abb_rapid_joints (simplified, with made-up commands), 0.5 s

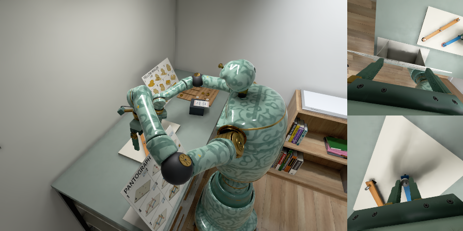R joints 97 10 -102 71 -115 84 83, 574 -22 59, 8 7 -99, -71 -70 -11, 21. L joints 152 64 -117 108 164 -130 89, 417 343 345, 0 0 -100, 0 -100 0, 110. Torso joints 275. Base. Camera 64 817 937, 33 -71 -63, -91 -42 1
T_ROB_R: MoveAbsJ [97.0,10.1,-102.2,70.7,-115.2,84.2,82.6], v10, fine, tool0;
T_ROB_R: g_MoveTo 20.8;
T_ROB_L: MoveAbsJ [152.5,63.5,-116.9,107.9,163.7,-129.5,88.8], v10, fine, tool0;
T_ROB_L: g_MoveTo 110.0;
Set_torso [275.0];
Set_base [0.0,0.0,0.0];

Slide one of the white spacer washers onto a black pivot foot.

T_ROB_R: MoveAbsJ [96.5,10.1,-102.3,70.3,-115.3,83.8,82.6], v10, fine, tool0;
T_ROB_R: g_MoveTo 0.0;
Set_base [0.0,0.2,0.0];
